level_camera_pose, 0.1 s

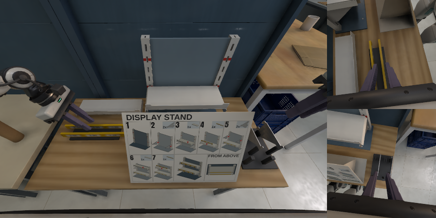R 403 310 235, 0 98 18, 100 0 1, 28. L -319 470 299, 35 94 1, 1 1 -100, 28. Base. Head 0 51. Camera 588, 0 78 63, 100 0 0
R601577309500598518600500501028 L420618325535594501501501400028 B500500500 E500500

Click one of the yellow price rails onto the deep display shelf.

L416625324534594501501500400028 E499500
